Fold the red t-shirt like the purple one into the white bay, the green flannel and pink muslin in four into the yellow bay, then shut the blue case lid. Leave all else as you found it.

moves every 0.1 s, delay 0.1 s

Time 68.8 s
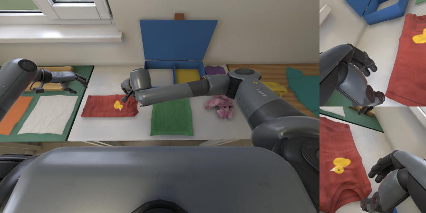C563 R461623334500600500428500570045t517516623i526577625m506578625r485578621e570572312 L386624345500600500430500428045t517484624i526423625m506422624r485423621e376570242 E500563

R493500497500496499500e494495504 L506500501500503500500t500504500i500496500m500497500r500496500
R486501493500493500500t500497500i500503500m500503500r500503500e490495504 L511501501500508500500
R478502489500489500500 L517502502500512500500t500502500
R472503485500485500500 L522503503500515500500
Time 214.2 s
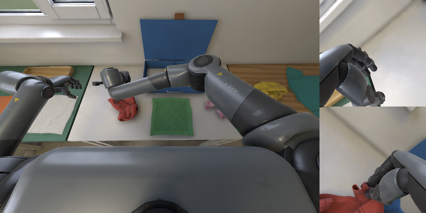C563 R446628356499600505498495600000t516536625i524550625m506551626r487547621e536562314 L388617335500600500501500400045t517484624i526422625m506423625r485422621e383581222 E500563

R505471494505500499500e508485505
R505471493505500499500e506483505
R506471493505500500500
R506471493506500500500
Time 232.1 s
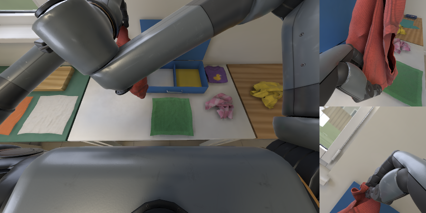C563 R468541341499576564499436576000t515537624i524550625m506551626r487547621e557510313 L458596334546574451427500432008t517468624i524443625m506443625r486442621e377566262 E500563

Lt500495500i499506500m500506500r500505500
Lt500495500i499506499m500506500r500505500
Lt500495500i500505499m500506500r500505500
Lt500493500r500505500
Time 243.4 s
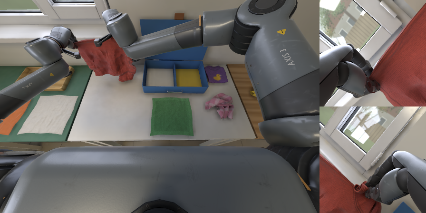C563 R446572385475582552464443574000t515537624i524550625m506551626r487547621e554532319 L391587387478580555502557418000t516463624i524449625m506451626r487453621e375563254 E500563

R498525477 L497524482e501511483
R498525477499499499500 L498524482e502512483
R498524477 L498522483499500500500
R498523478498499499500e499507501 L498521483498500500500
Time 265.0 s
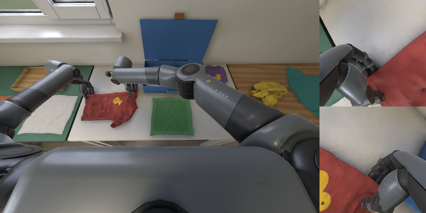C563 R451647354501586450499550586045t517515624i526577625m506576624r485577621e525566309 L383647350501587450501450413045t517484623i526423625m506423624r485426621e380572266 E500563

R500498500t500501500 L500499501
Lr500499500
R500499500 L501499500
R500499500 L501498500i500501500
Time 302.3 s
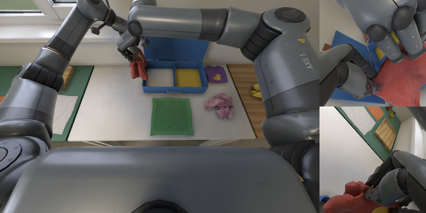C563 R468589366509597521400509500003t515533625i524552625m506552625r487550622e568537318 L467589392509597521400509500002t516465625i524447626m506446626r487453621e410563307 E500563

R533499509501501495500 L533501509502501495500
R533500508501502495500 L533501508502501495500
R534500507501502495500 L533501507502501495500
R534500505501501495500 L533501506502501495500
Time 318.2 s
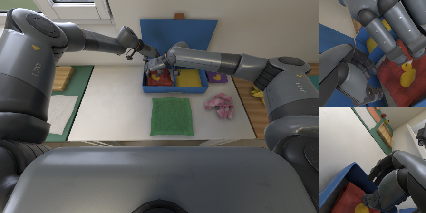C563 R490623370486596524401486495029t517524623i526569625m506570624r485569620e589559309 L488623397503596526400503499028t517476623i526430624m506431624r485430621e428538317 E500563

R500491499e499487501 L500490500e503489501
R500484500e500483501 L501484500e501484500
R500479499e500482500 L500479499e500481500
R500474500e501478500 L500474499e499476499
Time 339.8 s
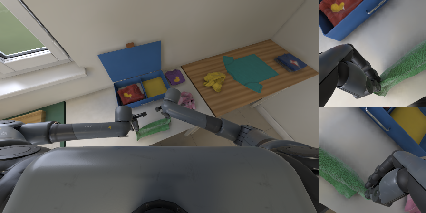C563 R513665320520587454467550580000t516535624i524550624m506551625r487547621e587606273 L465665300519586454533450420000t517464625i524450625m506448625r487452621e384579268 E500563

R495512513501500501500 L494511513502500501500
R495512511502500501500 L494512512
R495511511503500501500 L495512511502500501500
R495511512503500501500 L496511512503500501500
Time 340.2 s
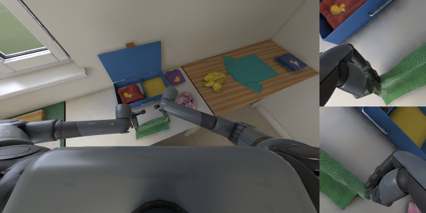C563 R510670326519587455466549580000t516535624i524550624m506551625r487547621e583606276 L462670305519587455534451420000t517464625i524450625m506448625r487452621e386580269 E500563

R496512512502500501500 L495512512503500501500e503502504
R496512512502500501500 L495512511503500501500
R495512511503500501500 L495512511503500501500
R496512511504500502500 L495512511503500502500
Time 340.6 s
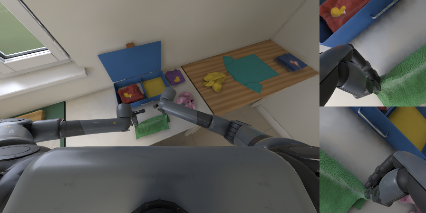C563 R508675331518589458465546582000t516535624i524550624m506551625r487547621e579607278 L460675311517589458534455418000t517464625i524450625m506448625r487452621e387582270 E500563

R496512510505500502500 L495512510505500502500
R496512510506500502500 L496512510506500502500
R496513510506500503500e498501500 L496513509506500502500
R496513509506500503500e498501500 L496513509506500502500
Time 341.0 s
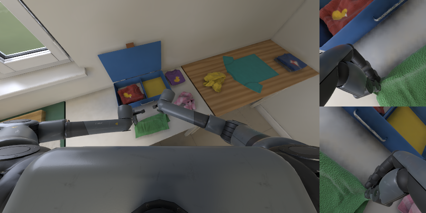C563 R506681336515592464464539585000t516535624i524550624m506551625r487547621e577607278 L458681316515592464536461415000t517464624i524450625m506448625r487452621e389585271 E500563

R497510508505500502500 L496511507505500502500
R498508505504500501500 L497507505504500502500
L499503503
R500501500 L500501501
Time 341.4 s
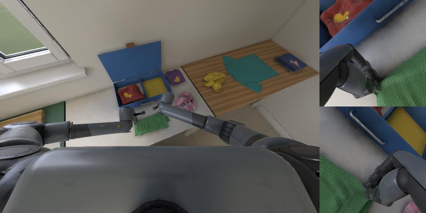C563 R504686340513595471463532587000t516535624i524550624m506552625r487547621e575608278 L456685319512595471536469412000t517464624i524450625m506447625r487452621e391588270 E500563

hold
R500500500500500501500
hold
hold
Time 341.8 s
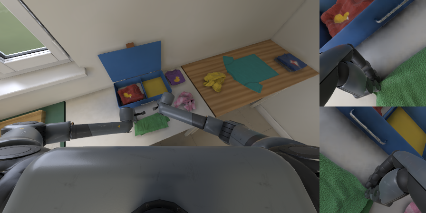C563 R504686340512595471463531588000t516535624i524550624m506552625r487547621e575608278 L456686320512595472537469412000t517464624i524450625m506447625r487452621e391588270 E500563

Rr500501500
Rt503524490i499491496m500496497r499506500 Lt503475489i499509496m500505496r500495501
R500499501t501505497i501508500m500508499r499512500 Lt501495497i501495500m500493499r499490500
Rt500491500i502516501m500517501r498520500 Lt500510500i501487500m500486500r498478502
Rt501488500i501516501m500515500 Lt500513500i502484500m500485500r498483501
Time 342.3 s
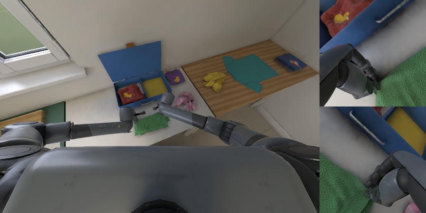C563 R504686340512595471463531588002t516537623i524554624m506556624r487555621e576608278 L456686320512595472537469412001t517462623i524446625m506443625r487446621e391588270 E500563

Rt500486501i501514500m500511500 Lt500515500i502483499m500489500r499490499
Rt500494500i501506499m500504499 Lt500507500i501492500m500496500r500497498
Ri500502500m500501500 Lt500502500i500498500r500499499
Lt500499500
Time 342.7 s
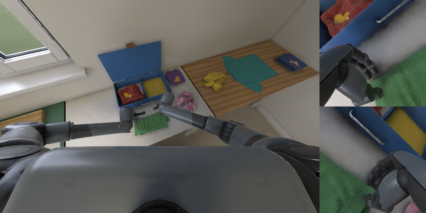C563 R504686340512595471463531588028t517524623i526569624m506569624r486568621e576608278 L456686320512595472537469412029t517476624i526430625m506431625r485432621e391588270 E500563

Rm500499500 L500499500
hold
R500499500 L500499501
L500499501
R500499500
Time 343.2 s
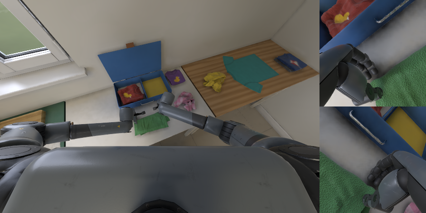C563 R504685340512595471463531588028t517524623i526569625m506569625r486568621e576608278 L456685320512595472537469412027t517475623i526431625m506431625r485431621e391588270 E500563

R500499500 L499499500
R500498501 L499498500
hold
hold
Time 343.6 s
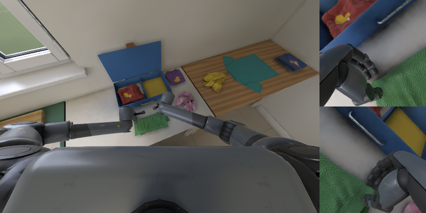C563 R504685341512595471463531588028t517524623i526569625m506569625r486568621e576608278 L456685320512595472537469412027t517475623i526431625m506431625r485431621e391587270 E500563

hold
R500494498502500501500 L501493499502500501500
R500487496504500502500 L501487497504500502500
R501484493507500502500 L502484493507500503500
R502484490508501503500 L502484490508501503500e495496493
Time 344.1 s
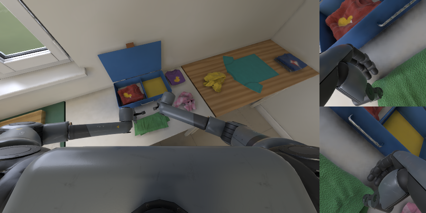C563 R504682340510596474462528588028t517524623i526569625m506569625r486568621e578608276 L456682319510596475537472411027t517475623i526431625m506431625r485431621e390587269 E500563

R503490487508502503500 L502490488507504503500e495496494
R504496486507503502500 L503496488507507502500
R504499483506503502500 L504498487507507502500
R504499480506503502500 L504499484506507502500
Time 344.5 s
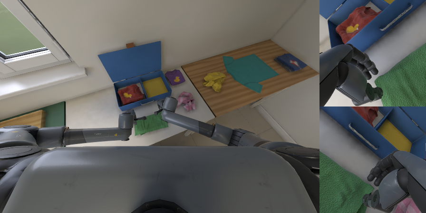C563 R505678335506599486464515592028t517524623i526569625m506569625r485568621e584609269 L457678316505599486533485407027t517475623i526431625m506431625r485431621e388586266 E500563

R506499476506503502500 L504499482506507501500
R507499473506503503500 L505499480506507501500
R508500470507503503500e513500468 L506499479507508502500
R508500469506503502500e512498469 L506500478506507502500
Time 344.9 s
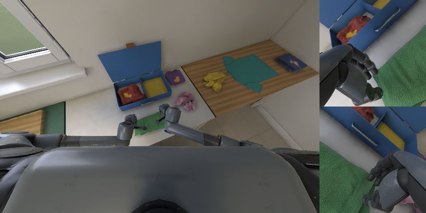C563 R508677325502600495468505595028t517524623i526569625m506569625r485569621e589611256 L459677308502600495523495403027t517475623i526431625m506431625r485431621e387587261 E500563

R507500473505503501500e509498473 L504500482505505501500
R504500480504502501500 L503501487504504501500
R503501490 L501501493
L501500498500501500500
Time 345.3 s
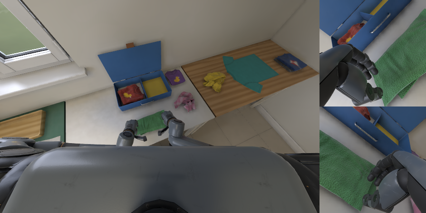C563 R510677314499600503472497596028t517524623i526569625m506569624r485569621e593610244 L460677301499600503514503401027t517475623i526431625m506431625r485431621e386588257 E500563

hold
hold
R499503500 L500503500
R499506500 L500506500501500500500
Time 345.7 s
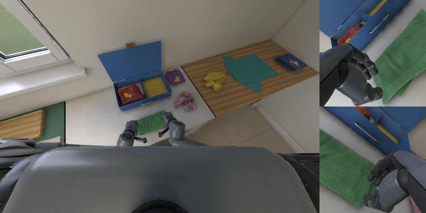C563 R511677314499600503472497596028t517524623i526569625m506568624r485568621e593609243 L461677300499600503513503401027t517475623i526431625m506431625r485431621e386588257 E500563

R500509500501500501500 L500509500e503504503
R500511501 L500511500501500500500
R500513501501500500500 L500513501
R500513501 L500513500501500500500
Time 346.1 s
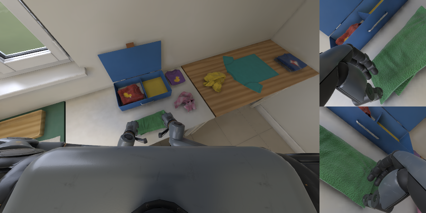C563 R510680314499600504472496596028t517524623i526569625m506568624r485568621e592610243 L461680300499600505513505401027t517475623i526431625m506431625r485431621e388589258 E500563

R500513500501500500500 L500513500
R499512501501500501500 L500512499501500500500
R500510501501500501500 L500510500
R500507501 L501507500501500500500
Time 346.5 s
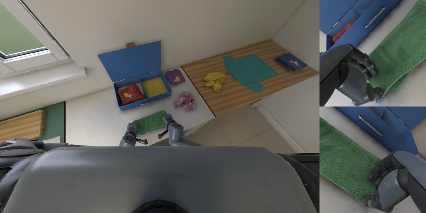C563 R510686315498600506473494596028t517524623i526569625m506568624r485569621e590611243 L461686300499600506513506401027t517475623i526431625m506431625r485431621e390592257 E500563

R500505500 L500504500
hold
Rt500501501m500501501
Ri500501500
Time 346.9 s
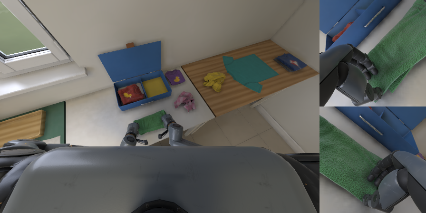C563 R510687315498600507472493596027t517524623i525568625m506568624r485568621e589612243 L461687301499600508514508401027t516475623i525431625m506431625r485431621e390593257 E500563

Rt500502501i500497500m500499501r500497500 Lt501498501i500504500m500503500r500503500
R500504501t500506500i499495500m500495500r500494500 L499504501t501496501i499506500m500506500r500505500
R500504503t500507500 L499504502t501496500
R500504503t501508500i499494500m500495500r501494500 L499504503t501493500i499507500m500506500r500505500
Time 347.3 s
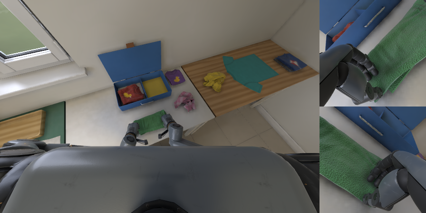C563 R510687316498600507472493596022t516527624i525566625m506565625r486565621e589612243 L461687301499600507513507401023t516474624i525434625m506435625r486435621e390593257 E500563

R500504502t501507499i499494499m500495500r501494500 L499504504t501493500i499507500m500506500r500505500
R501504502t500507499i499494499m500495500r501494500 L499504503i499507500m500506500r500505500
R501504502t500506499i499494499m500495500r501494500 L498504502t500493499i499508499m500506499r500505500
R501503502m500495500r501494500 L498504502t500492499i499508499m500506499r500505500
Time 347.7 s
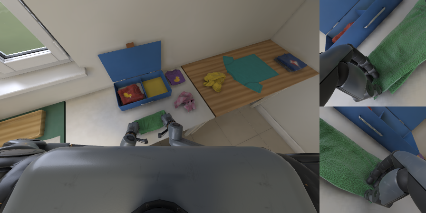C563 R509687316498600507472493596009t517535624i525560624m506559624r486558621e589612244 L461687302499600508514508401012t517470625i525441626m506441625r486440621e390593257 E500563

R501503502t500504500i500496500m500495500r501494500 L498504502t500492499i500503499m500506499r500505500
R501503502t500505500i500495500m500495500r501494499 L499504502m500505500r500505500
R501503503t500506500m500495500r501494499 L498503502t500498499m500505500r500505500
R501504503t500502499i499495500m500494500 L498503503m500505500r500505500
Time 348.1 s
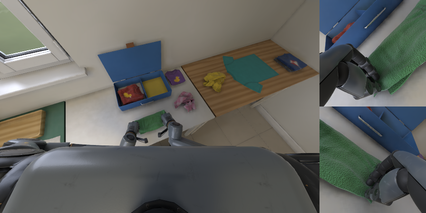C563 R509687317497600507472493596004t516535625i524556625m506555625r487550621e589612244 L461687303500600508513508401003t516465624i524444625m506447625r487446621e390593258 E500563

R501504503i499494500m500494500 Lt501492498i500503499m500502499r500505500
Ri499494499m500499499 L498503503t502480494i499508497m500504497
Rt501507499i500497499m500498499 Lt504469488i499514494m500507495
Rt502519495i499493497m500496498 Lt504468485i499515493m500509495
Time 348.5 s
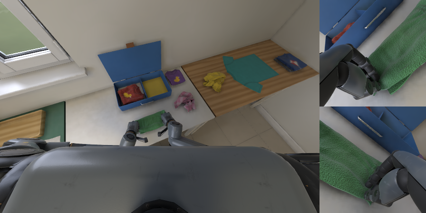C563 R509687318497600507472493596003t516533625i524551625m506552625r487547621e588612245 L461687304500600507513507401000t517462624i524447624m506448625r487451621e390593258 E500563

Rt503529489i499487494m500492496 Li499515493
R501504501t505536483i499482491m500489494
R501501502t505535484m500489495 L498500501i499516493
R500497502e502498504 L498496502m500510495r500501500e499496504
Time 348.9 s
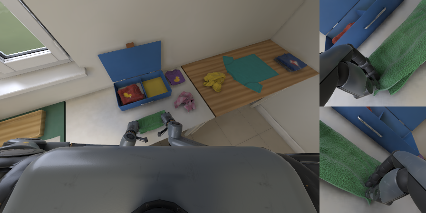C563 R509687318498600507472493596000t515537624i524552625m506552625r487547621e588612245 L461687304500600508513508401000t517460623i524446624m506448625r487452621e390593258 E500563

R500492504 L498492503
R500488506 L499488504
R499487507 L499487504499499500500
R498488507499499499500 L500488504499497500500
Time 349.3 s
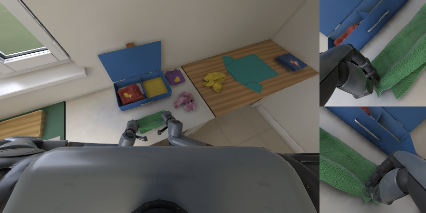C563 R509683319498600506472493596000t515538624i524552625m506552625r487547621e589612246 L460683305499600507514507401000t517459623i524447624m506447625r487453621e389591259 E500563

R499489509499497499500 L500490505499496500500
R499489510498496499500 L500491506498495500500
R499490511498496499500 L500491507498494500500
R499490512498496499500 L501492507498494500500
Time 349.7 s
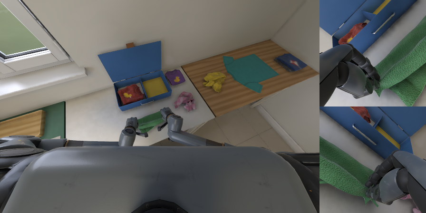C563 R508678323499600504468496595000t515538624i524552625m506552625r487547621e590611250 L460678307499600504520504402000t517459623i524447624m506447625r487453621e388590259 E500563

R499491513498496500500 L501493506498494499500
R499492514498496500500 L501493506498495499500
R499494512498497499500 L501495505498496500500
R499496509498498499500 L501497504498497500500
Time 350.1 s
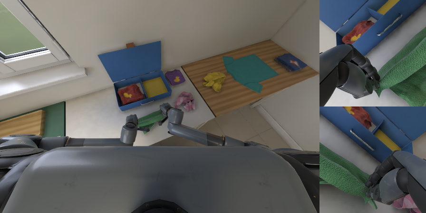C563 R508674329500600501463499593000t515538624i524552625m506552625r487547621e591609257 L461675310500600501528501404000t517459623i524447624m506447625r487453621e389590260 E500563

hold
R500499501
hold
hold
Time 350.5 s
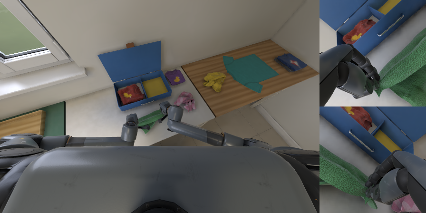C563 R507674331500600500461501592000t515538624i524552625m506552625r487547621e591608260 L461675310500600500530500405000t516459623i524447624m506447625r487453621e389590261 E500563

R501503498 L501501498
R502505495500501500500e502500497 L501501496e500500502
R502507491500502500500e502501494 L502501494500501500500
R503508489500503500500 L503501493
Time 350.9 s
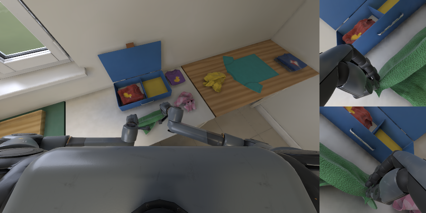C563 R508675329500600500462500593000t515538624i524552625m506552625r487547621e591608259 L461675309500600500530500405000t516459623i524447624m506447625r487453621e390590261 E500563

R503509488500503500500 L503502492500501500500
R503509487500502500500 L503502492500502500500
R502510488500502500500 L502503493
R503510488500503500500 L502503494500501500500
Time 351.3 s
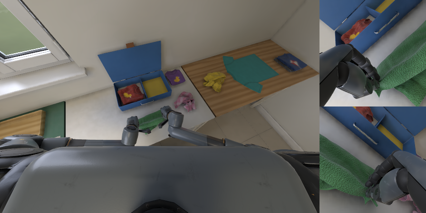C563 R509679324500600500466500594000t515538624i524552625m506552625r487547621e591609255 L462676306500600500528500404000t517459623i524447624m506447625r487453621e390591260 E500563

R503509488500503500500 L503503494500501500500
R503509488500502500500 L503502493500501500500
R502509488500502500500 L502502493500501500500
R502509488500503500500 L502503494
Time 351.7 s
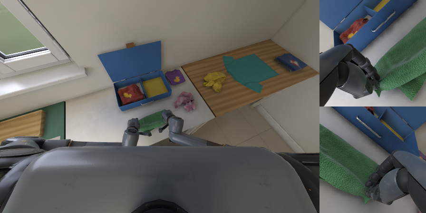C563 R511683319500600500470500595000t515538624i524552625m506552625r487547621e591610249 L463677303500600500527500404000t517459623i524447624m506447625r487453621e390592259 E500563

R502507490 L501503496
R502505493500501500500 L501502497500501500500
R502503497
hold
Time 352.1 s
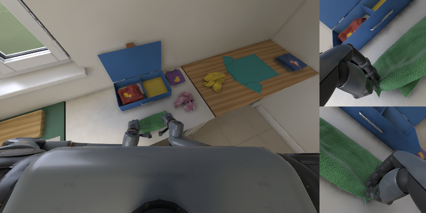C563 R511686315500600500472500596000t515538624i524552625m506552625r487547621e591611245 L464678302500600500525500403000t517459623i524447624m506447625r487453621e390593258 E500563

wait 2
R500500499t505529487i499485493m500492496r500502501
R501500498t503512494i500498497m500502498r499511501
R501499497t502493499i501511500m500511500r499516501
Rt501485500i501515500m500516500r498518501
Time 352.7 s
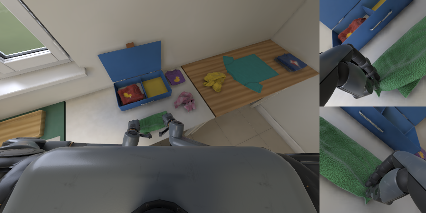C563 R512686315500600500472500596000t515538624i524553625m506553625r487550621e591611245 L464678302500600500525500403000t517459623i524447624m506447625r487453621e390593258 E500563

R500500498t501482501i502517500m500517500r499511500
R501500498t500488501i501511500m500510500r499508499
R501499498t500496500i500504500m500504500
R501499498
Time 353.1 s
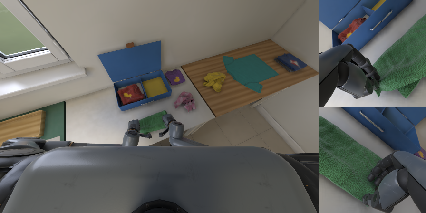C563 R512686314500600500472500596031t517523624i526570624m506570624r486567621e591611244 L464678302500600500525500403000t517459623i524447624m506447625r487453621e390593258 E500563

R500499498t500501500m500499500
R500499498r500501500
hold
hold
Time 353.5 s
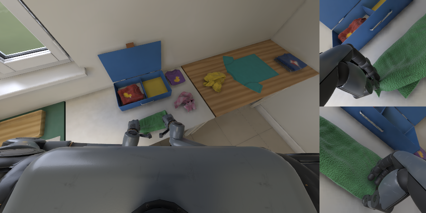C563 R512685313500600500472500596031t517523624i526570624m506570624r485570621e592610243 L464678302500600500525500403000t517459623i524447624m506447625r487453621e390593258 E500563

hold
R501494498500496500500
R501488497500492500500e514491508
R502484497500487500500
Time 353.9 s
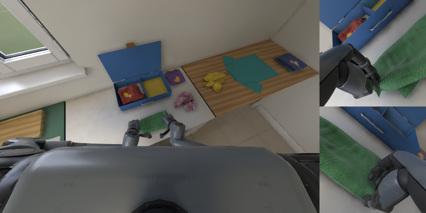C563 R512683312500600500469500595030t517523624i526570624m506570624r485570621e593610243 L464678302500600500525500403000t517459623i524447624m506447625r487453621e390593258 E500563

R502483497500483500500
R502488497500482501500
R502493498500482501500
R501496499500481501500
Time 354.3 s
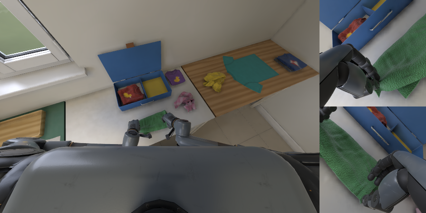C563 R513678311500600500446499584030t517523624i526570624m506570624r485570621e601604249 L464678302500600500525500403000t517459623i524447624m506447625r487453621e390593258 E500563

R501497499500481501500
R501497499500482501500
R501497499500482501500
R501497499500482501500
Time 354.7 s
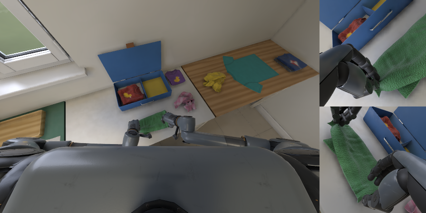C563 R513676310498600501424498565030t517523624i526570624m506570624r485570621e607596258 L464678302500600500525500403000t517459623i524447624m506447625r487453621e390593258 E500563

R501498499500482500500
R501498499500481500500
R500498499500481501500
R500498499499482501500
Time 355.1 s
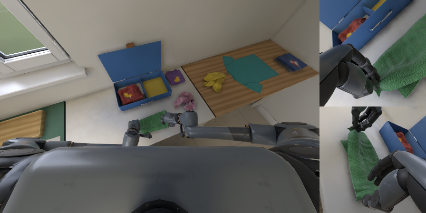C563 R513675310498600501409497541030t517523624i526570624m506570624r485570621e610588270 L464678302500600500525500403000t517459623i524447624m506447625r487453621e390593258 E500563

R501499499499482501500e495472538
R500499500500481501500
R500499500500482500500
R500498499500482500500
